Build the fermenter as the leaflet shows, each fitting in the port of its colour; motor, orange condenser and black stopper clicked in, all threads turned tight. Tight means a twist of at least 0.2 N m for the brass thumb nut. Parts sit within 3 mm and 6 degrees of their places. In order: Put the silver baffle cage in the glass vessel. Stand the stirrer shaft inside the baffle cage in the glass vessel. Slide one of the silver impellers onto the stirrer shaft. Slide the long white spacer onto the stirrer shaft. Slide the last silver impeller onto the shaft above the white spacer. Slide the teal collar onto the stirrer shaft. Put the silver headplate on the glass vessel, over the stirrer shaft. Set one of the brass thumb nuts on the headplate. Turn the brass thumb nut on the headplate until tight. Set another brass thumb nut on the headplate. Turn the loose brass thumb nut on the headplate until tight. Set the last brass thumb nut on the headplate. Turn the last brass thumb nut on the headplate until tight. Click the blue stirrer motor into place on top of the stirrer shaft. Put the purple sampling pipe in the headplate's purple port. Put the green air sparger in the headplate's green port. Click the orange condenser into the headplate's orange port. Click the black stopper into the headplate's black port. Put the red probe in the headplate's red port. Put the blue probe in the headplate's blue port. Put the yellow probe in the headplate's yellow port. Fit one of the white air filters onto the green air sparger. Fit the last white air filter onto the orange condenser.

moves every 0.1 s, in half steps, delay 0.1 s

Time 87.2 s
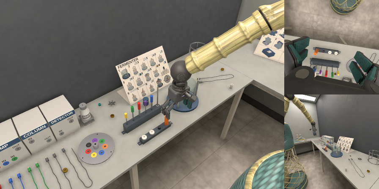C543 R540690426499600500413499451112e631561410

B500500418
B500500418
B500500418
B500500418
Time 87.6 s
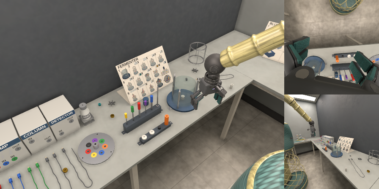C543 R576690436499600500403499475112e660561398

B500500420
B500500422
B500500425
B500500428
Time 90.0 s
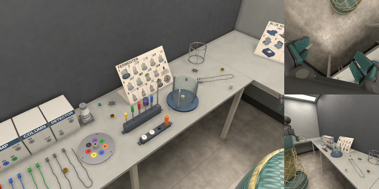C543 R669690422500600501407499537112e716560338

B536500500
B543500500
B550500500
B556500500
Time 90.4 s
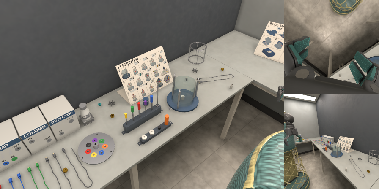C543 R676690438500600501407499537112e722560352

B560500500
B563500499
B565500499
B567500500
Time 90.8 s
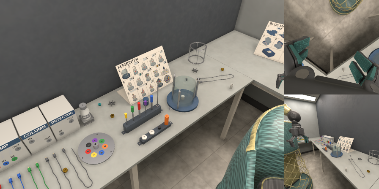C543 R686690463500600500407499537112e732560376

B567500500
B565500500
B562500500
B559500500
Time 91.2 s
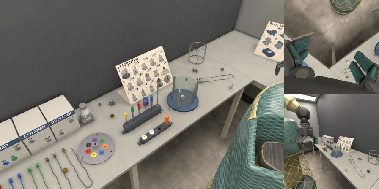C543 R697690490500600500407499537112e743560403

B555500500
B550500500
B543500500
B536500500
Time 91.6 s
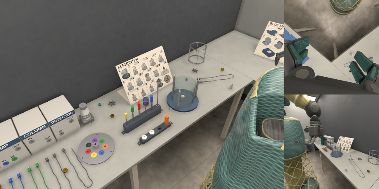C543 R706690512499600500407499537112e752560426

B528500500
B520500500
B511500500
B504500502
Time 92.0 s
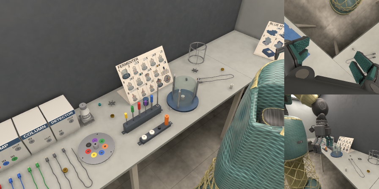C543 R710690522499600500407499537112e757560438

B500500507
B499500515
B500500524
B500500533
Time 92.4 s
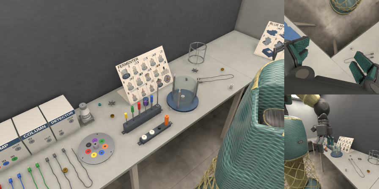C543 R706690524499600501406499534112e756560441

R497500503 B499500541
B499500548
B500500555
B500500561
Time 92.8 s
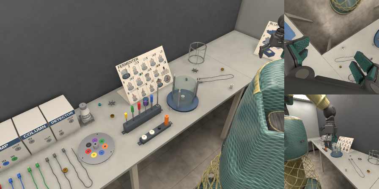C543 R687690532499600500402499522112e749560455

R498502502 B500500567
B500500572
R496498499 B500500575
B500500578
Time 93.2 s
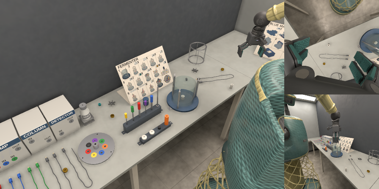C543 R656690539499600500400499501112e733560476

B500500580
B500500581
B500500581
B500500579
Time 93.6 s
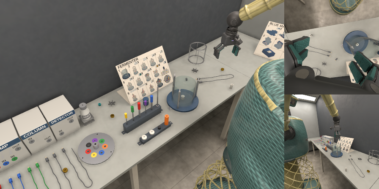C543 R619690539499600500403500476112e709560496

B500500577
B500500574
B500500570
B500500564
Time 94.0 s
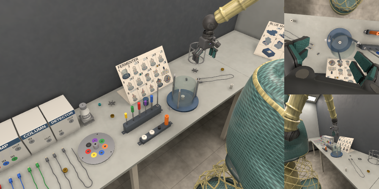C543 R585690530500600500411500454112e682560510

B500500559
R502500500 B500500552
B500500545
B500500537
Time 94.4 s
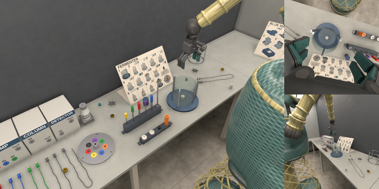C543 R561690519500600500420500440112e659560516

B500500529
R502500500 B500500521
B500500512
R502498502
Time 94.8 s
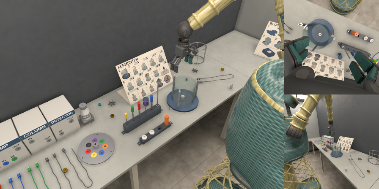C543 R551690512500600500425500433112e648560517

R502498502
hold
hold
hold
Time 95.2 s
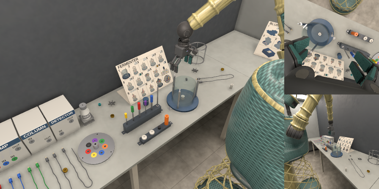C543 R551690512499600500426499433112e647560517

R509504521500500500460
R518510545500500500460
R528516570500502500461
R533520587e538526541
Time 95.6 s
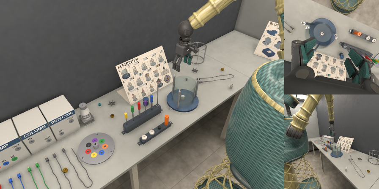C543 R554692519499600500425499433075e649561519

R537522594e543532546
R540524598e542532542
R538522598e539532539
R538522598502502500500e537532537
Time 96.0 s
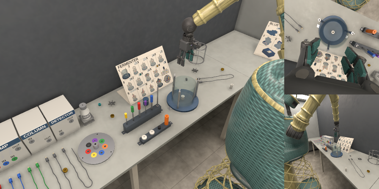C543 R563697540499600499425499434070e659568529

R538522600e534532535
R538522598e534534534
R538524598500502500500e532536532
R538524598e527536531
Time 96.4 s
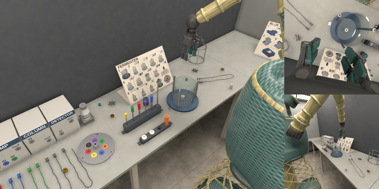C543 R572702562499600499424499435070e668576537

R538522600502502500500e527536529
R536522601e525538529
R536522599e521540528
R538520598502502500500e518538527
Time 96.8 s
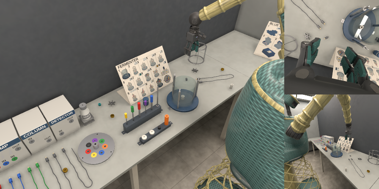C543 R581707584499600499424499436070e674585544

R538522598e516540527
R536522599e512542526
R538524598e508544527
R536522599502502500500e506544525
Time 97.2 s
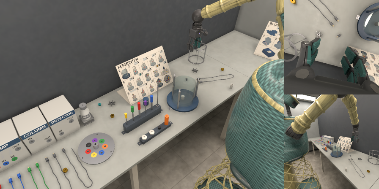C543 R590712606500600499423499436070e678594550

R536522599e501544524
R538522598e497546525
R536522599e493548524
R536522599502502500500e489552525
